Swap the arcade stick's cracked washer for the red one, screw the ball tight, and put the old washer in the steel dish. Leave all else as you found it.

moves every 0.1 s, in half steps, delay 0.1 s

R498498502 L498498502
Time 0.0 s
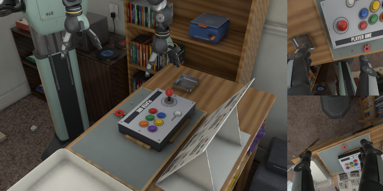C537 R434629507499600500581501558126t500425645i523574647m500574647r477574647e366539482 L516656514499600501419500442126t500576645i523426647m500426647r477426647e516561585

B502498504
B506494515
B512488530
B519483543
B524478554
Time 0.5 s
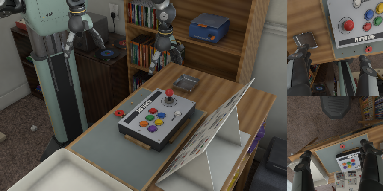C537 R440629505499600499576501565126t500425645i523574647m500574647r477574647e375539474 L521656520499600500424500435126t500576645i523426647m500426647r477426647e516561589

B528475563
R496500499 B531472570
B532472573
B531473571
B529475567
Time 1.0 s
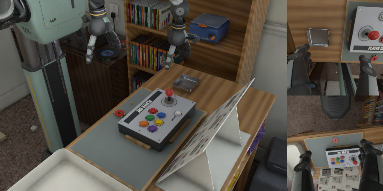C537 R463629500499600500555501583126t500425645i523574647m500574647r477574647e406539454 L537656537499600501445500416126t500576645i523426647m500426647r477426647e513561601

B525477560
B521480550
B516485536
B510491523
B503497509
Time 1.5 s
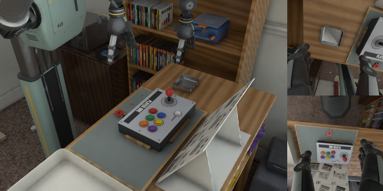C537 R475629500499600500543501590126t500425645i523574647m500574647r477574647e428539446 L544656547499600500458500409126t500576645i523426647m500426647r477426647e509561609

hold
hold
hold
hold
hold
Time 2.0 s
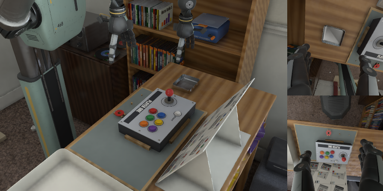C537 R475629501500600499542501591126t500425645i523574647m500574647r477574647e429539446 L543656548499600500458500409126t500576645i523426647m500426647r477426647e509561609

hold
hold
hold
hold
hold
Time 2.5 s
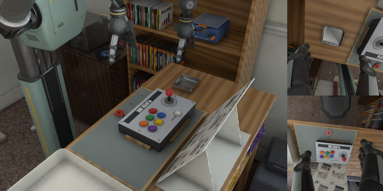C537 R475629501500600499542501591126t500425645i523574647m500574647r477574647e429539446 L543656548499600500458500409126t500576645i523426647m500426647r477426647e509561609

Ri500506498r500506498
Ri500516492r500516492
Ri500516492r500516492
Ri500522486r500522486
hold
Ri500509493r500509493
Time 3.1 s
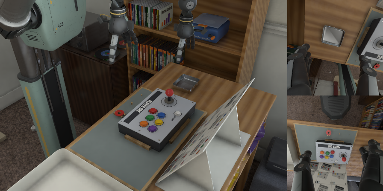C537 R475629501500600499542501591126t500424645i523596635m500574647r477596635e429539446 L543656548499600500458500409126t500576645i523426647m500426647r477426647e509561609

Ri500504496r500504496
hold
R499500496t500502500m500498500 L496498497t500498500i500502500m500502500r500502500
R498508484t500506500m500495500 L493498491500504500500t500494500i500506500m500506500r500506500
R500518470t500509500m500492500 L490500484500508500500t500491500i500509500m500509500r500509500
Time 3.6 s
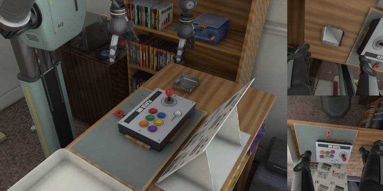C537 R476630500500600499542501591126t500427645i523599633m500571647r477599633e428539445 L543656547499600500457500410126t500573645i523429647m500429647r477429647e509561609

R501530450500498500500t500510500m500490500 L488500474500512500500t500490500i500510500m500510500r500510500
R503536434500498498500t500510500m500490500 L485500466500516500500t500490500i500510500m500510500r500510500
R505542424502498498500t500508500m500490500 L482500457500520498500t500492500i500510500m500510500r500510500
R505544422t500507499m500489499 L478500453500524498500t500494500i500510500m500510500r500510500
R505544422500498498500t500506499m500489499e481526465 L479500451500524500500t500494500i500511500m500511500r500511500
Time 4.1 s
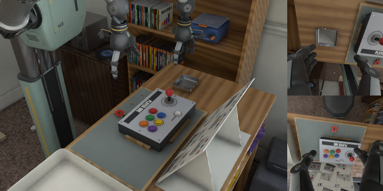C537 R477642480500600501541499591094t500441645i523599633m500553647r477599633e424547435 L539657536500600501441500419095t500559646i523446647m500446647r477446647e509560601

R505544422500496498500t500506500m500489500 L478502453500524500500t500493500i500511500m500511500r500511500
R507542424t500507500m500490496 L478502454500524500500t500492499i500511500m500511500r500511500
R507544424500498500500t500508500m500489492 L478502453500524500500t500492499i500511500m500511500r500511500
R507544424500498498500t500509500m500489488 L479500451498524500500t500491500i500505500m500505500r500505500
R505544424500498498500t500509497m500495493 L479500451498526500500t500491500i500505500m500505500r500505500
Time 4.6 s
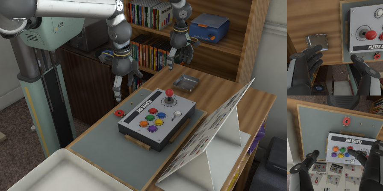C537 R480654459500600502538498592066t500451645i523599633m500535637r477599633e419555426 L534658523499600500424500435071t500549645i523460647m500460647r477460647e508560589

R505544424500496498500t500509494m500496494e490526482 L478500453500526500500t500490500i500504500m500504500r500504500
R507544424t500509491m500498496e492526485 L478500453500524498500t500490500
R506542428t500509488e495540481 L478502453498524498500t500498500i500503500m500503500r500503500
R503536436500498500500t500504493e493544479 L480502453498524500500t500490499i500507499m500507499r500507499
R503526452t500502495m500500499 L480500453500524500500t500498500i500501500m500501500r500501500
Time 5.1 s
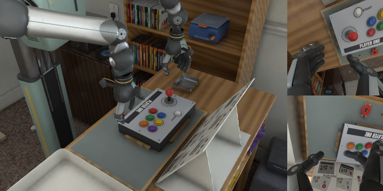C537 R481666439500600503536497593051t500464633i523599633m500532632r477599633e415564420 L529658509500600500411500455054t500538645i523467646m500467646r477467646e505560577

R502518470t500501497 L480500455500524500500t500496500i500501500m500501500r500501500
R502506488498500498500t500501500m500498499 L478502456500524500500t500501500i500497500m500497500r500497500
R500500502t500502503i500502498m500494498r500502498 L480504457498524500500t500500499i500498500m500498500r500498500
Rt500501499i500504496m500501500r500504496 L482508459498522500500t500500499
Ri500504496r500504496 L483516463500520500500t500499500
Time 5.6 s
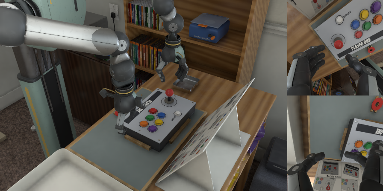C537 R482668436501600503535497593046t500466632i523598633m500529630r477598633e415566419 L524660497500600500403500474055t500537645i523465647m500465647r477465647e501561565

Ri500506494m500503501r500506494 L489524478500512500500t500500501
L493528489498506500500
Ri500504496r500504496 L498526498
Ri500504496r500504496 L499518504
hold
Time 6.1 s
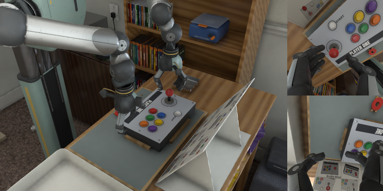C537 R482668436501600502536497593048t500466630i523598633m500532631r477598633e415566419 L523666493500600500402500480055t500537645i523465647m500465647r477465647e500565560

Ri500504496r500504496 L497500504
hold
R498498502
hold
Ri500504496r500504496
hold
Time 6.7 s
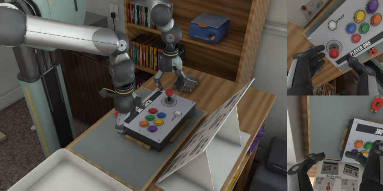C537 R482668436501600502536497593048t500466630i523598633m500532631r477598633e415566419 L523667493500600500402500480055t500537645i523465647m500465647r477465647e500565560

hold
R497496504r500506494 L497498506
R497496506i500504496 L497496508
hold
Rr500504496
hold
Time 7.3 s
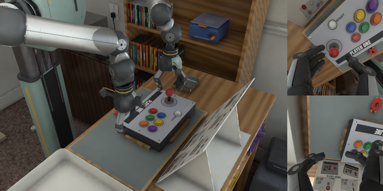C537 R482667437501600503536497593048t500466630i523597634m500532631r477598633e415566419 L523666494500600500402500480055t500537645i523465647m500465647r477465647e500565561

Ri500504496
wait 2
Rr500504496
hold
Ri500504497
hold
Rr500504496
Ri500504496 L499504504t500496500i500504500m500504500r500504500
L499510506t500494500i500505500m500505500r500505500
Ri500504497 L497516506t500492500i500508500m500508500r500508500
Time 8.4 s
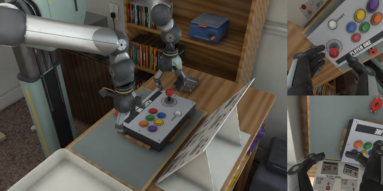C537 R482667437501600503536497593048t500466630i523599632m500532631r477598633e415566419 L523668494500600500402500480048t500534646i523468647m500468647r477468647e501566561

Ri500503498r500504496 L497518508t500490499i500509500m500510500r500510500
Ri500503497 L499518508t500489499i500511500m500511500r500511500
Rr500506494 L499518508t500488500i500512500m500511500r500511500
Ri500502498 L497518506t500498500i500501500m500501500r500501500
L495518507t500493497i500501498m500504498r500502498
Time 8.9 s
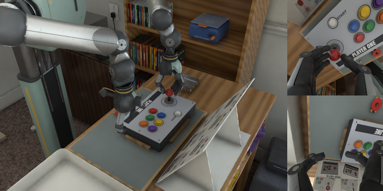C537 R482667437501600502535497593048t500466630i523600631m500532631r477599632e415566419 L523673495500600500402500480029t500523645i523480647m500476647r477480647e502568561

Rr500504496 L495516507t500486493i500504497m500509496r500505497
Lt500480491i500509497m500514496r500509497
Lm500515496
Lt500482493i500507499m500519496r500506499
Lt500482493m500521495r500505499
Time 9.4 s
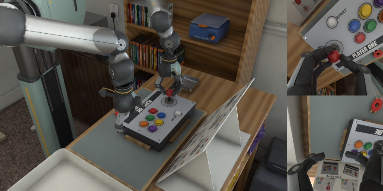C537 R481667436501600503536497593048t500466630i523601631m500532631r477598633e415566419 L522674495500600499402500480028t500519643i523489643m500474646r477488644e502569561

Rr500504496 Li500503499
Lt500481492m500522494
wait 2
Rr500504496 L501506504500454502500
L502506502500408502500
L502506502500390502500
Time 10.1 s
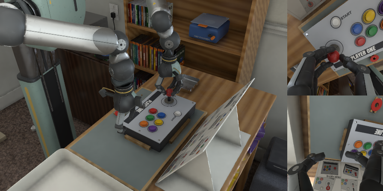C537 R482667437501600502536497593048t500466630i523601630m500532631r477598633e415566419 L522674494501600500414500450027t500518643i523491643m500474646r477490643e503572562

L502506502500388502500
Rr500504496 L501506504500388502500
L501506504500388502500
L501506504500390502500e501516496
L501506506498390502500t500484494m500518496e497504492
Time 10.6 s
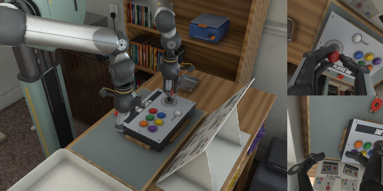C537 R482667437501600502535497593048t500466630i523601630m500532631r477598633e415566419 L523674494500600500500500400027t500518643i523491643m500474646r477490643e504578562

Rr500504496 L499506506498390500500t500489497i500497502m500515498r500498501e500508498
L499506506498394500500t500492498i500495502m500513498r500497501e500508498
L499508506498392502500t500495499i500494502m500512498r500496501e500506498
L497508506498394502500t500497500i500495502m500511499r500496502e500506498
R500498502r500504496 L497508506500394502500t500499500i500496501m500510499r500496501e500504500
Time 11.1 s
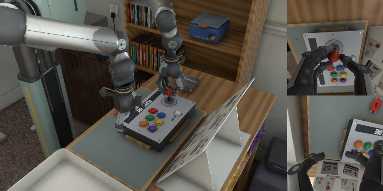C537 R482667437501600502535497593048t500466630i523601630m500532631r477597634e415566419 L524674495500600500590500456029t500520644i523485645m500474647r477486645e504578562

L497508506500392500500i500497501m500509499r500496501e500504500
L497508504500392500500t500499500i500497501e502512500
L497506504500392500500m500508499r500498501e500510498
Rr500504497 L497506506498392502500i500499500e502510500
L497504506498392502500t500497499m500509498e502508500
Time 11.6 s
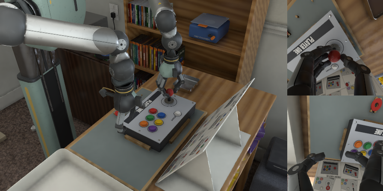C537 R482667436501600502536497593048t500466630i523601630m500532631r477597634e415566419 L524674495500600500590500543030t500522645i523482646m500475647r477482646e505578563

L497504506500392502500m500508499e498498498
Rr500504496 L497504506500392500500
L495502505500392500500t500496499m500509498e500508498
Rr500504497 L497504506500392502500i500501500r500501499e498500498
Rr500502498 L497502506500392500500t500495499e499504496
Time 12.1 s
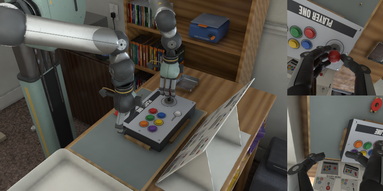C537 R482667436501600503536497593048t500466630i523601630m500532631r477600632e415566419 L523674496500600500512500599030t500522644i523482646m500475647r477482646e505578563

Rr500503497 L495502505500392500500e499504496
L497502504498392500500m500509498e500506498
L497502504498394500500t500496499m500507498e500506498
L497502504500392500500t500499500m500502500
L497502504500400500500t500501500i500499500m500499500
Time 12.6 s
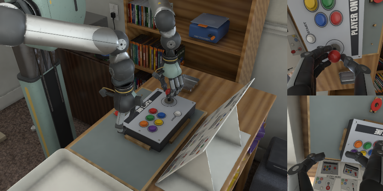C537 R482667437501600503536497593048t500466630i523601630m500532631r477603629e415566419 L523674495500600500417500555031t500522645i523483646m500474648r477483645e505579564

L499502504500438500500r500499500
L499500504498476500500t500501500i500498500r500498500
L498498502498496500500t500501500i500498500m500499500
Lt500503500i500496500m500497500r500496500
Lt500507500i500492501m500495500r500492501
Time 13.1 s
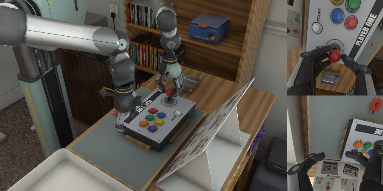C537 R482667437501600502535497593048t500466630i523601630m500532631r477603629e415566419 L523674496500600500408500539035t500525645i523480646m500472647r477481645e506582565

L499498504500502500500t500505500m500497499r500492501
L499498504500538500500m500500499e495488493
L499498504500582500500i500497500m500502499
L499496504500604500500m500502500r500498500
L499498504500610500500e490474488
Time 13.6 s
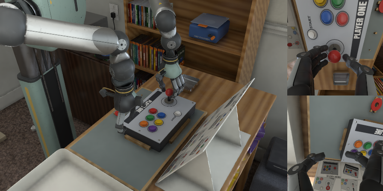C537 R482667437501600503536497593048t500466630i523601630m500532631r477603629e415566419 L523674496500600500438500579041t500529645i523473647m500471646r477473646e505578564

L500498502500610498500
L500498502500608498500
L499498504500610500500e486472486
L499498504500610500500
L500498502500610500500
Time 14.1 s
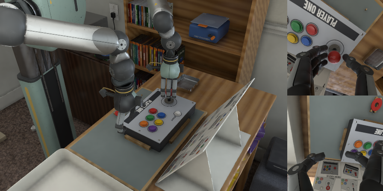C537 R482667436501600503536497593048t500466630i523601630m500532631r477603629e415566419 L523675496500600500537500593040t500529645i523472647m500472647r477472646e502569561

L500498502500608500500e492492489
L500498502500608500500e497502493
L500498502500608498500e499508494
L500498502500608498500e499510492
L498498502500610500500e499508494
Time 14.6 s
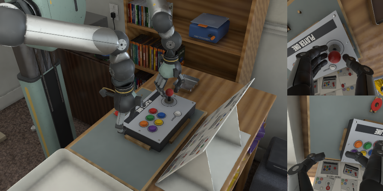C537 R482667437501600502536497593048t500466630i523601630m500532631r477603629e415566419 L524674495500600500600500505040t500529645i523472647m500472647r477472646e501568561

L498498502500612500500e497504492
L498500502500610498500e497504492
L498498500500610498500e497502493
L498498502500610500500e497502493
L498498502500610500500e497502493
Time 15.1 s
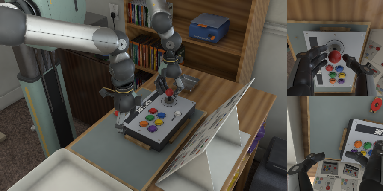C537 R482667436501600503536497593048t500466630i523601630m500532631r477603629e415566419 L523674495500600500563500422040t500529645i523472647m500472647r477472646e501568560

L498498502500610498500e499504496
L495498503500608498500e499506494
L495498503500608500500e499504496
L497498504500608500500e499502496
L497498504500610500500t500499500i500501500m500501500e499502496
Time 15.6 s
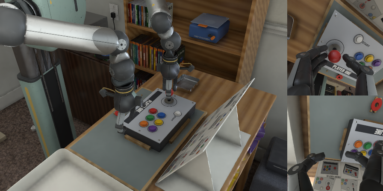C537 R482667437501600503535497593048t500466630i523601630m500532631r477603629e415566419 L523674495500600500456500410040t500529645i523472647m500472647r477472646e500567560

L497498504500610500500t500496500i500505500m500505500r500504500e500506498
L497498504500610498500t500495500m500505500
L499498504500610498500t500495500i500505500m500502500r500504500
L497498504500608500500t500495500i500505500m500499500r500504500
L495498503500572500500r500504500
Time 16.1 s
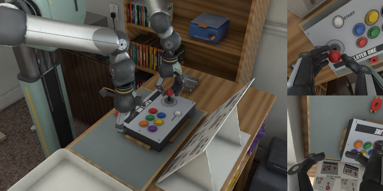C537 R482667437501600502535497593048t500466630i523601630m500532631r477603629e415566419 L523675495500600500401500489033t500524645i523479647m500473647r477477646e498563558

Lt500495498i500502499m500505499r500502500
L500498502500468500500t500488496i500505498m500510498r500505499
L500498502498418500500t500484494i500507498m500513497r500506498
L502498502498396500500t500487495i500505498m500511497r500504498
L501498504500388502500t500488496i500504499m500513497r500503499
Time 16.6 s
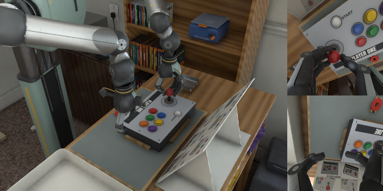C537 R482667436501600503536497593048t500466630i523601630m500532631r477603629e415566419 L522675495500600500415500447029t500520644i523485645m500474647r477483645e500566560

L501498504500390502500t500490497i500501500r500501500
L501498504500390500500t500491498i500500501m500512498r500500501
L501498506500388500500t500492498i500499501m500510498r500499501
L501498506500390500500t500493498i500498501m500509498r500498501
L499500506500390500500t500494498m500508498
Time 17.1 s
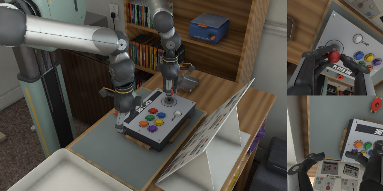C537 R482667436501600503536497593048t500466630i523601630m500532631r477603629e415566419 L523674494500600500514500401030t500522645i523485645m500474647r477483645e504575562

L499500506500390500500t500496498i500497500m500507498r500497500e504526499
L499500506500390502500t500496499i500497501
L499500506500390502500m500506499e500508498
L499498506500392500500t500493498i500500501m500507498e497500493
L497498504500392500500t500492497i500502499r500501500e498500498
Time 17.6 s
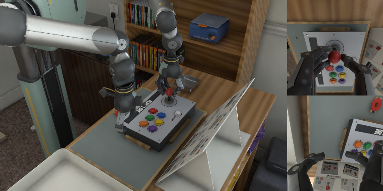C537 R482667437501600503535497593048t500466630i523601630m500532631r477603629e415566419 L524674495500600500588500453030t500523645i523482646m500475647r477480645e505578563

L497498504498390500500i500502499e498498498
L497498506500390500500
L497498506500390500500t500492498m500508498r500501500e499506496
L497498504498390500500e497494495
L495496503498390500500e499500496
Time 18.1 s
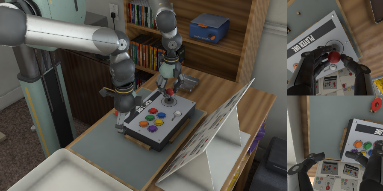C537 R482667437501600502535497593048t500466630i523601630m500532631r477603629e415566419 L524674495500600500580500560030t500522645i523484645m500475647r477482645e505578563

L495498503498390502500e499506494
L497498504500390502500e499506496
L496498501500390500500t500493498e497504493
L496498501500390500500t500494498e498500498
L496498501498390500500i500499500r500499500e499500496
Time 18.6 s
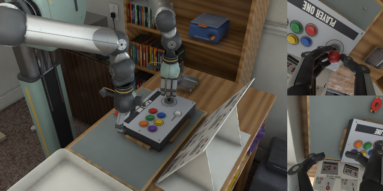C537 R482667437501600502536497593048t500466630i523601630m500532631r477603629e415566419 L523674496500600500498500600030t500522645i523484645m500474647r477482645e505578563

L498498502498390500500e499502496
L498498502498390500500t500495498m500506499e499504496
L498498502500392500500t500498499m500503499e499508496
L498498502500392500500t500501500i500501500m500499500r500501500
L500498502500426500500i500499500r500499500
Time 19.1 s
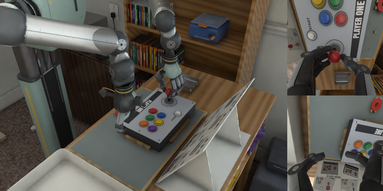C537 R482667436501600503536497593048t500466630i523601630m500532631r477603629e415566419 L523674495500600500413500550032t500523645i523483645m500474647r477481645e505580564

L500498502498472500500m500499500
L499498504498494500500t500501500i500498500m500499500r500498500
L497498504t500502500i500497500m500497500r500497500
Lt500506500i500493501m500495500r500494501
Li500492501m500497500r500494501
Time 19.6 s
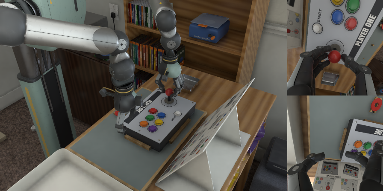C537 R482667437501600502535497593048t500466630i523601630m500532631r477603629e415566419 L523674495500600500408500538040t500527645i523478646m500470647r477477646e506581564

Lt500504500i500493501m500499500r500495501
L499498504500526500500m500502500
L499498504500570500500r500498500
L499498504500600500500e490476486
L499498504500608500500i500499500r500499500
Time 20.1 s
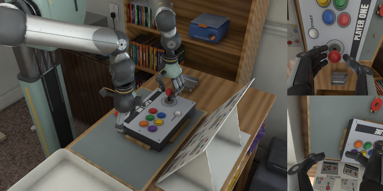C537 R482667437501600502536497593048t500466630i523601630m500532631r477603629e415566419 L523674495500600500434500575041t500530645i523473647m500471647r477473646e505578564

L499496504500610498500
L499498504500608498500e488474488
L501498504500608500500
L502498502500610500500
L500498502500610500500
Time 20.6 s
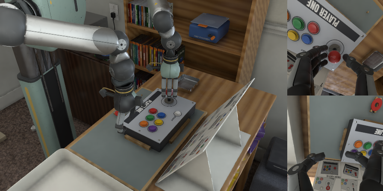C537 R482667437501600502536497593048t500466630i523601630m500532631r477603629e415566419 L523674495500600500540500591041t500530645i523472647m500471647r477473646e502570561

L500498502500608500500e490486488
L500498502500610498500e495498491
L500498502500610498500e499506494
L498498502500610500500e497506492
L500498502500612500500e499506494
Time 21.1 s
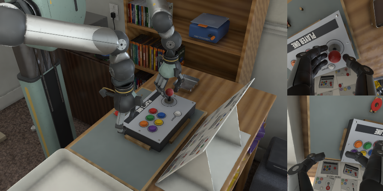C537 R482667437501600502536497593048t500466630i523601630m500532631r477603629e415566419 L524674495500600500599500511041t500530645i523472647m500471647r477473646e501568560

L498498502500610498500e499506494
L498498502500608498500e497502493
L498500502500610500500e497504493
L498498502500610500500e499506494
L497498504500610498500e499504494
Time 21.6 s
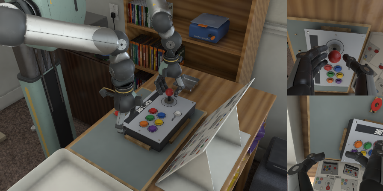C537 R482667436501600503536497593048t500466630i523601630m500532631r477603629e415566419 L523674495500600500560500420041t500530645i523472647m500471647r477473646e501568560

L497498504500610498500e497502493
L497498504500610500500e499504496
L495498503500608500500e499504496
L497498504500608500500e499502496
L497498504500610498500e499502496
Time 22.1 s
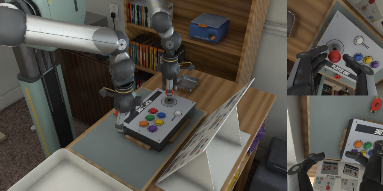C537 R482667437501600503536497593048t500466630i523601630m500532631r477603629e415566419 L523674495500600500471500404041t500530645i523472647m500471647r477473646e500567560

L497498504500610498500t500496500i500504500m500504500r500503500e499502496
L497498504500610500500t500495500i500505500m500506500r500504500
L497498504500610500500t500495500i500505500m500506500r500504500
L497498504500610500500t500495500i500505500m500506499r500504500
L497498504500584500500t500499500i500501500m500502499r500499500
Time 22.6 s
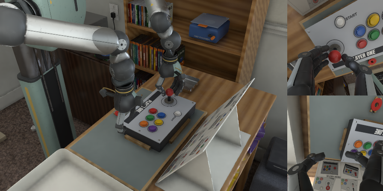C537 R482667437501600502536497593048t500466630i523601630m500532631r477603629e415566419 L523674495500600500403500477032t500525645i523478647m500475647r477477646e498563558

L498498502500540500500t500495498i500502499m500504498r500501499
L498498502500486500500t500489496i500504498m500508498r500504499
L498498502498432500500t500485494i500507498m500511497r500508498
L500498502498398500500t500486495m500512497
L502496502500390500500t500487496i500505499m500514497r500505499
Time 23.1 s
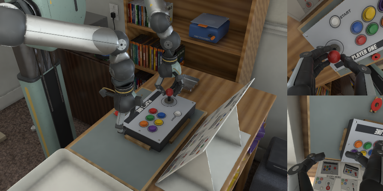C537 R482667436501600503536497593048t500466630i523601630m500532631r477603629e415566419 L523674495500600500412500452029t500521644i523484645m500475647r477483645e499565559

L502496502500390500500
L501498504500390500500t500488497i500501500
L501498504500390502500t500490497m500512497r500500501
L501498506498390502500t500492498i500498501m500511498r500498501
L501498506498390500500t500494498m500510498
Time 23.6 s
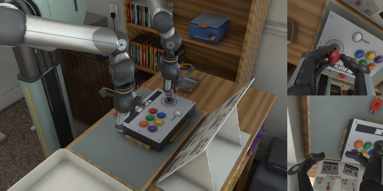C537 R482667436501600503536497593048t500466630i523601630m500532631r477603629e415566419 L523674494500600500508500400029t500522645i523485645m500475647r477484645e503573562

L499498506500392500500t500495499i500497501m500509498r500497501
L499498506500392500500t500495499i500497501m500508498
L499498506500390500500t500496499m500507498r500497501e501516496
L499500506500390502500e495502489
L499498506500390502500i500499500e495496491
